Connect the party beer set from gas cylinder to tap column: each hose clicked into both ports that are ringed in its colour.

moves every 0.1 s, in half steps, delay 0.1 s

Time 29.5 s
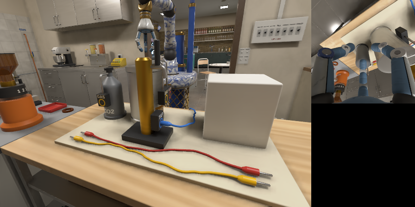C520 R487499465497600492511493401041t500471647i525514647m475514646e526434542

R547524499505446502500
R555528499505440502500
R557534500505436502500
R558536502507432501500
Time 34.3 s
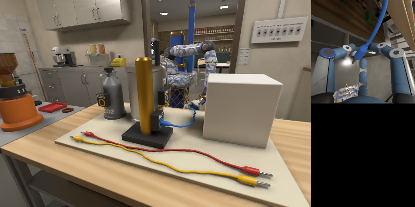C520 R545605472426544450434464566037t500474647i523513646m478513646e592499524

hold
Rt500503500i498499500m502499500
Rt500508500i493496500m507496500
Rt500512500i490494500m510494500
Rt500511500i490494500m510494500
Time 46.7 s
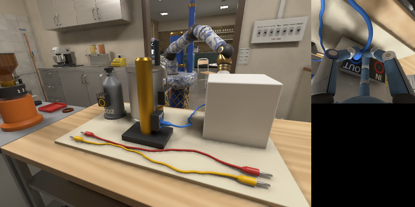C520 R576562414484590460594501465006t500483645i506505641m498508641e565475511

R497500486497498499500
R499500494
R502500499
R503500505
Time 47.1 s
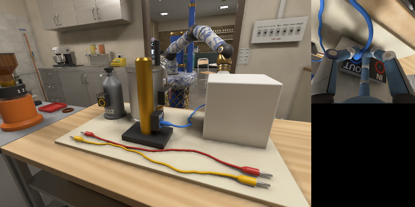C520 R576562414484590459594500465006t500483645i506505641m497509641e565475512

hold
hold
R501500502
hold
R502500503t500535474i469480466m530478464
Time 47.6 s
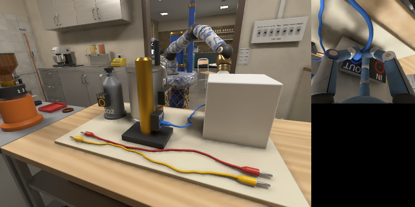C520 R576562415485590459594500465006t500484645i505505641m497509642e566473512

R503500505t500519488i485489487m515487486
R505500509t500498500i508503503m491501502
R507500512t500490502i518508506m482507505
R507492517t500488502i521509506m484506504
R506478519i518508505m487503503
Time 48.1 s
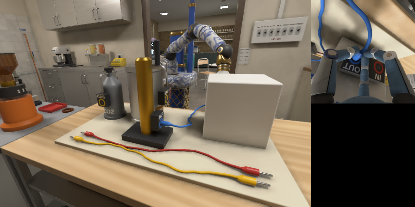C520 R577562416485590459594500465015t500481645i509508643m489510644e566472513

R506460522t500497500i506503501m494500501
R505450525502504499500t500501500i500500499
R503440526502506496500i498499499
R499426523503510494500
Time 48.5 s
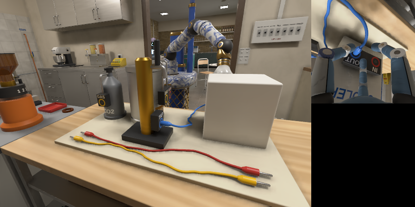C520 R578555421485590459594500465039t500473646i524514647m477513646e567465518

R490412519507514492500
R476404514507518489500
R454406512509522488500
R429416517511528487500
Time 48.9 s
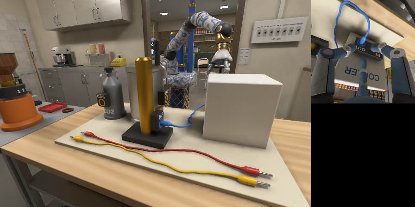C520 R576536425487592463589495455037t500474646i523513646m477513646e562455523

R411428518512530484500
R399440520512532484500
R394450521513534486500e455482502
R392454520515534487500e457490497
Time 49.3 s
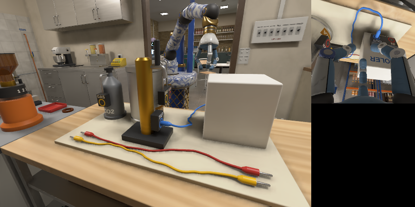C520 R558520430490596473576490436037t500474646i523513646m477513646e551448526

R392458520515534487500e454496492
R390462521514534488500
R388464522513534490500
R388466522514532492500
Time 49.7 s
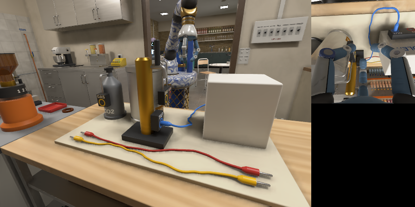C520 R534510435495599485555491417037t500474646i523513646m477513646e541446525

R390466521515528494500
R392466520513526495500
R399470520510522497500
R412474520508516498500
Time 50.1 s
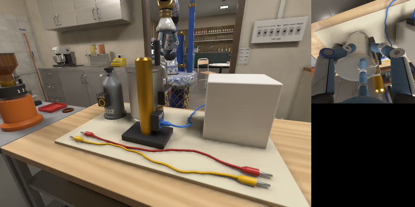C520 R510503440499600496535497406037t500474646i523513646m477513646e529449521

R428478515504510500500
R446484510502504499500
R467490507
R486496503
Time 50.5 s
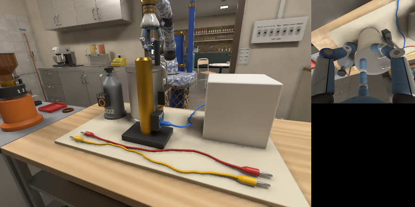C520 R493498443500600500527500404037t500474646i523513646m477513646e519453518

hold
hold
hold
B503499500
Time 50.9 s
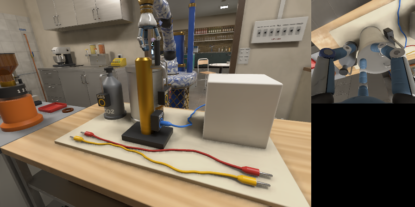C520 R491497444500600500527500404037t500474646i523513646m477513646e518454518

B508497500
R499500498 B514495500
B519493500
B525490500
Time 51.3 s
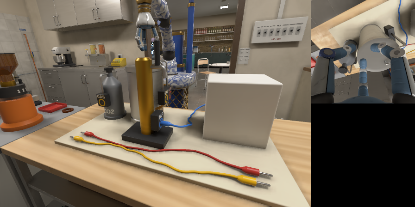C520 R488497440500600500527500404037t500474646i523513646m477513646e516454515

B529489500
B533488500
B536486500
B539485501
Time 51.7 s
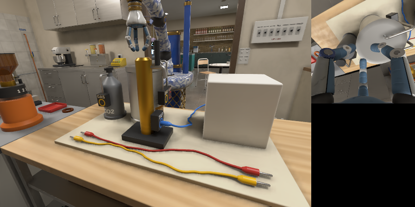C520 R478497430500600500527500404037t500474646i523513646m477513646e506454506

B541484500
B542484500
B542484500
B541484500
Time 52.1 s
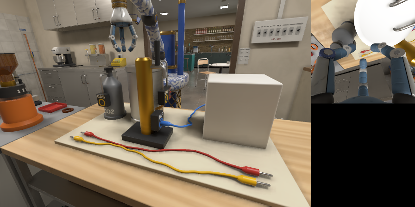C520 R464497416500600500527500404037t500474646i523513646m477513646e493454492

B541485500
B539486501
B536487501
B532487500
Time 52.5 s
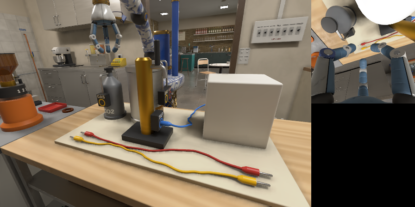C520 R451497403500600500527500404037t500474646i523513646m477513646e479454479

B527489500
B523491500
B519493500
B514495500
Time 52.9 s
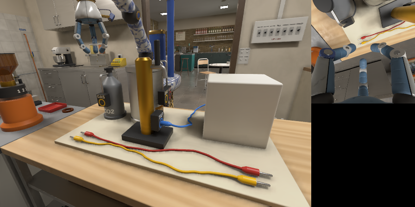C520 R442497394500600500527500404037t500474646i523513646m477513646e470454469

B508497500
hold
hold
hold
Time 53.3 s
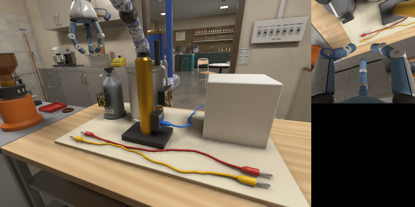C520 R440497392500600500527500404037t500474646i523513646m477513646e466454466

hold
R492514498494508506500
R481530495487514510500
R469546485484508512500
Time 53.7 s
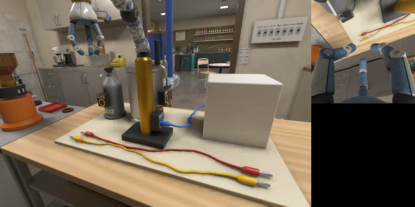C520 R439500391497600497523498403037t500474646i523513646m477513646e468452467

R458562471483502514500
R461578455485506513500
R470588450488512511500
R482598455493520508500
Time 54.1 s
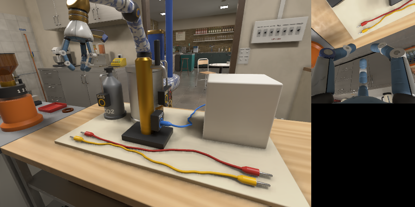C520 R431515384488598486519489402037t500474646i523513646m477513647e469451468

R493604463498526505500
R495608471502532503500
R492610474501534502500
R489606476496534505500
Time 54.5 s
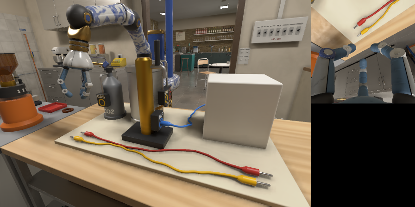C520 R429535377482598489502489401037t500474646i523513646m477513647e470463459

R488600479492532507500
R490586483492528502500
R491572484492524498500
R495554487492520493500
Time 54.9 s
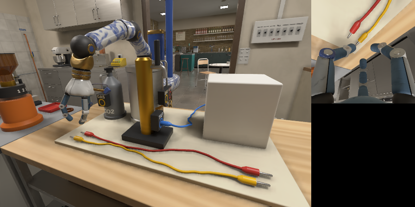C520 R426556372477597490478485404037t500474646i523513646m477513647e470476451

R497536490494516490500
R498516497496508493500
hold
R500498500
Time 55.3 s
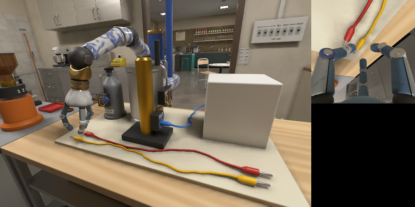C520 R425565370481598489466483408037t500474646i523513646m477513647e467483450

R500498500500500500500
R500500500
R500500500
R494510501500502500500
R488520500
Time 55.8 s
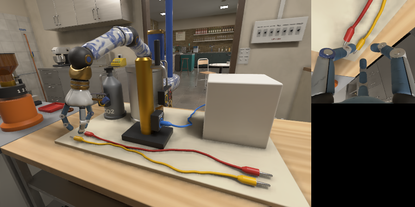C520 R425565370481598489466483408037t500474646i523513646m477513647e467483450

R487528498500502500500
R490534499500504500500
R492532498
R492528498
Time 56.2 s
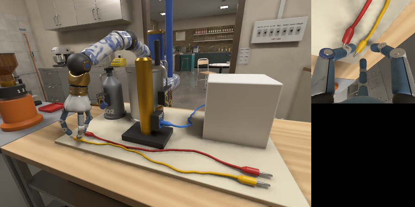C520 R423571370481598490463483409037t500474646i523513646m477513647e465487448

R495522498
R497516499
hold
hold
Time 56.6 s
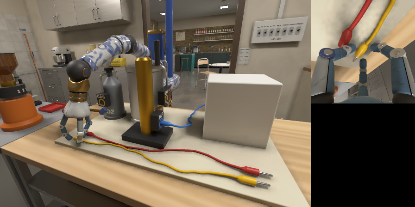C520 R422575370481598490463483409037t500474646i523513646m477513647e464491448

Rt500499501
hold
Rt500501501i498499500m502499500
R499508498t500507500i493496500m507496500
Rt500511500i490494500m510494500
Rt500512500i490494500m510494500
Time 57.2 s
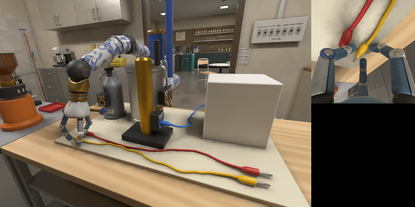C520 R422575370481598490463483409033t500475647i521512646m479512647e464491448

Rt500501500i498499499m503498499
Rt500504497i494496496m506496496
Rt500508495i490493493m510493493
Rt500510495i489493493
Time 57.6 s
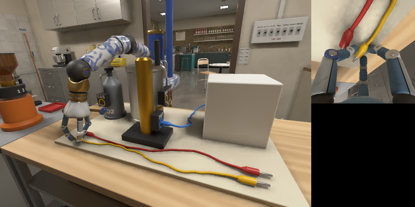C520 R422576370481598490463483409021t500480647i516509646m486509646e464491448

Rt500511496i490493495m506494496
Ri492492496m503494498
Ri494492496m502494498
Rt500511495i495491496
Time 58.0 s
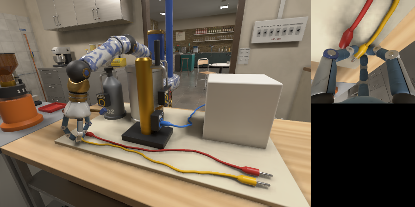C520 R422576370481598490463483409015t500480646i512509645m491507644e464491448

hold
Ri495491496m501493498
hold
hold
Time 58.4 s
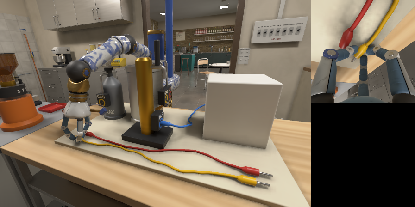C520 R422576370481598490463483409015t500480646i512508645m490507644e464491448

Rt500512495i496490496m500493499
hold
hold
R499502498
R499498498
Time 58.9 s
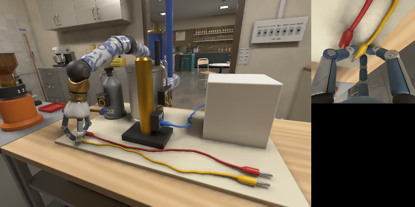C520 R422576370481598490463483409015t500480646i513508645m490507644e464491448

R499490498t500513495i497490496m499494499
R500484500t500511495i498492497m497495499
R501486502t500510496i499494498m497496500
hold
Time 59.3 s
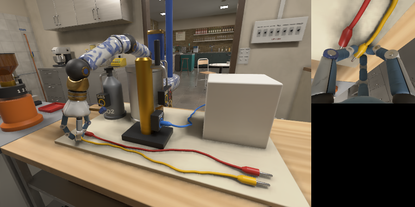C520 R421574370481598490463483409016t500479646i513508645m490507644e464490448

Rt500512495
hold
Rt500514494i497492497m499494499
R500496500t500518491i491488493m505490495
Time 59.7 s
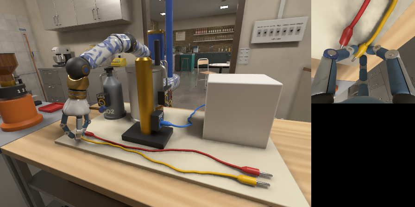C520 R421573370481598489463483409017t500480646i513508645m489507645e464490448

R500494500t500519491i490487493m506490495
R500488500t500519490
R500484500i492487493m505490495
R501472502
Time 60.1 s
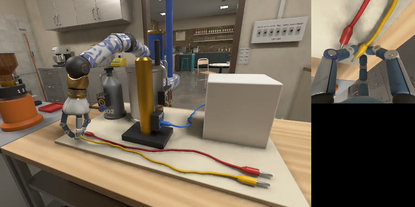C520 R422572370481598489463483409015t500480646i512508645m489507644e464489448

R504458507e515472506
R510444522t500520490i492486493m504490496
R513434536500502500500
R517440550501510497500t500521488i491485492m505489495
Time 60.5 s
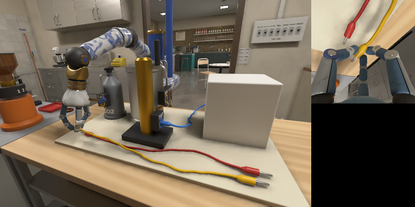C520 R423563372481598489463483409015t500480646i512508645m489507644e467481450

R519454554500520491500t500523487i489484491m507487494
R514472541500534484500t500525486i487482488m509486492
R505488525502546478500t501523487i486482487m510485491
R500494516503550477500
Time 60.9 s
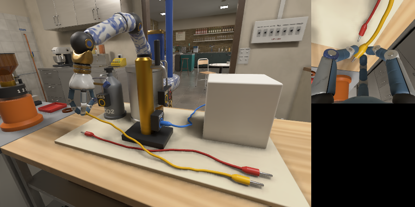C520 R427553382485598491449484416015t500481646i512508645m490507645e471467456

R500492516503552477500
R500492516504552479500
R497494515507552480500t501518491i494486494m501489497
R496496514508552482500
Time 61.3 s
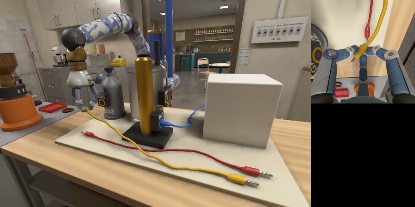C520 R427552386499600496418497442014t500481646i512507644m490507644e467468456

R494496515510552481500
R494496515512552480500t501521489
R494496515512552481500
R498498513515550482500
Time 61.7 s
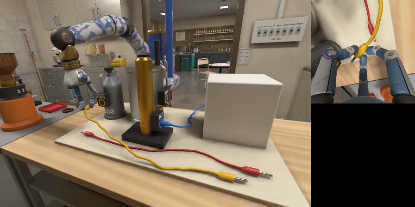C520 R426551389513599501403513479015t500481646i512508645m490507645e461472455

R499500510516548484500
R500508509515542487500
R501512511513534490500
R504516511509524492500
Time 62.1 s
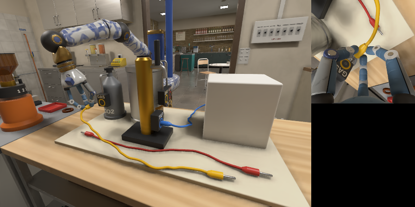C520 R426551391525597506404524517015t500481646i512508645m490507645e455477454

R503518514504514495500
R503512510502506499500
hold
hold
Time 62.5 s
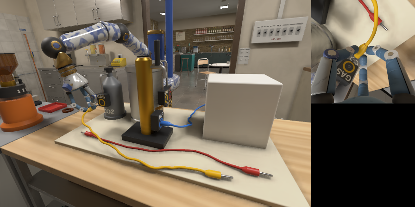C520 R427554394529595507408526530015t500481646i512508645m490507645e455477454

hold
R498498508496502493500t501523487i492485492m502488495
R496498518490504487500e497476511
R496498521488504486500t501524487i490484491m504487495
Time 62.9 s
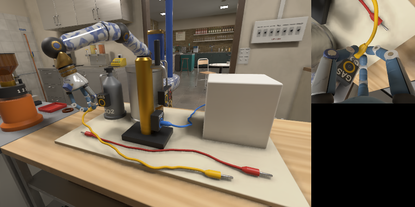C520 R428554394531595506409528531015t500481646i512508645m490507645e454477455

R499498519489504488500t501525486i488482489m506485493
R501498518493504492500t501526484i485481486m509484491
R503498514t501524486i487482488m507484492
R504500511t501519490i492485492m502487496
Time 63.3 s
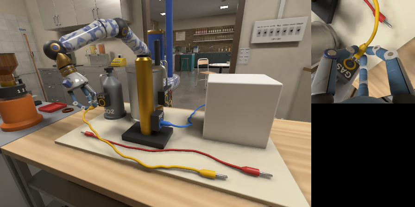C520 R428554399539592497413538531014t500481646i512507645m490507645e454471458

R504498511t501519490
R506498515t501521489
R508500518t501523488
R505498518
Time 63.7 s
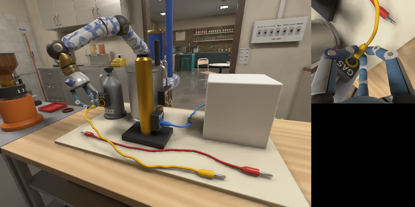C520 R429554402539592497413538531015t500481646i512507645m489506645e455468459

R504498516t501522488
R506498519500500500500t501523487i489483490m504486494
R506498519t501526485i487482488m507484492
R505498513500500500500t501527483i484480485m508483490
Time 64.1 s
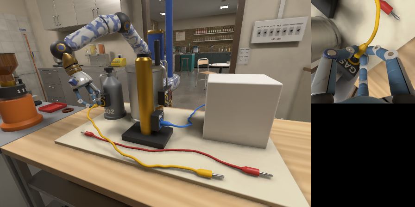C520 R430554404539592497413538531015t500481646i512508645m490507645e457464461

Rt501525485i484480486m507483491
R502500503t501525485m506483491
R499500498t501525485i485480486
hold
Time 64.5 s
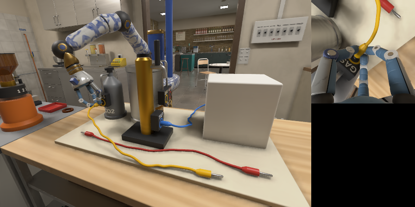C520 R430554405539592496413538531013t500481645i512507645m491507644e457463461

Rt501523487i489482489m503484494
Rt501519490i493485492m500487496
Rt501519490
Rt501515493i492492495m503495497
Rt500505498i498496498m500497499
Rt500499500i501500500m499500500
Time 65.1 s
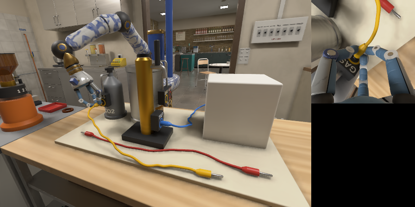C520 R430554405539592497413538531014t500480645i512508645m491507645e457464461

Rt500499500m499500500
Rt500499500i502500500m498501500
Rt500499500i502501500m497501500
Rt500499499i502501500
Rt500499499
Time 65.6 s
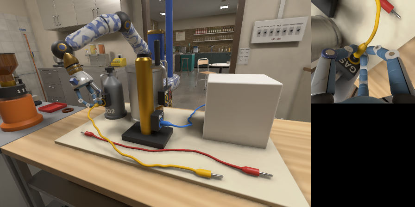C520 R430554405539592497413538531019t500477646i514509645m489508644e457464461

R501500497503500501500i501500500m498501501
R500500491515498503500
R498502485528496505500t500502500i501500500
R498504480534496504500t500501501i503502501m494502501
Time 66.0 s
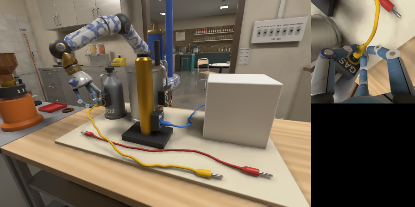C520 R430554404538592504412535533022t500477645i515509645m487509645e457467459

R500504484532496505500i504502501m494503501
R500502491520498503500t500499501i504502501m494502501
R501502497507500501500
R501500502
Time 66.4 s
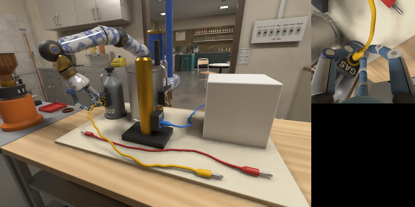C520 R429554401535591522411526537029t500477646i519511646m481511646e453482453

hold
Rt500502500i499499500m502499500
Rt500505500i497498500m504498500
hold
Rt500499500i497498500m504498500
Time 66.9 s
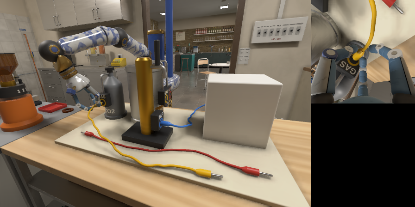C520 R430554401535591522411526537027t500479647i518511646m482510646e453483453

R499500503t500499500i497498501m500500501
Ri497498501m499500500
Ri496498500
Rt500517492i481489488m521488488
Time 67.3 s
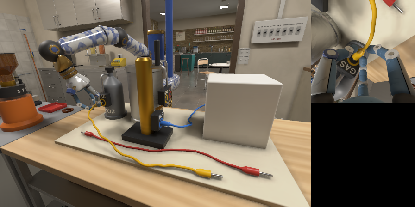C520 R429554402535591522411526537023t500478647i515509647m483510647e453482453

Rt500532480i466480468m538478468
R502500503t500541468i460476451m543474450
R504500507t500540469i465477457m535475457
Ri465478459m533475459
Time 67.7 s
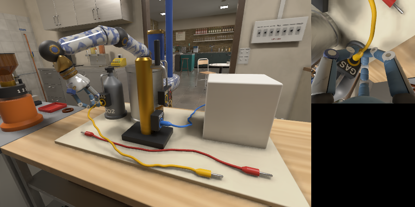C520 R430555402535591522411526537007t500482645i506505641m496508641e453482453

R501500506500498500500t500539470i465478459
Rm533475459
hold
R500500509
R505500520
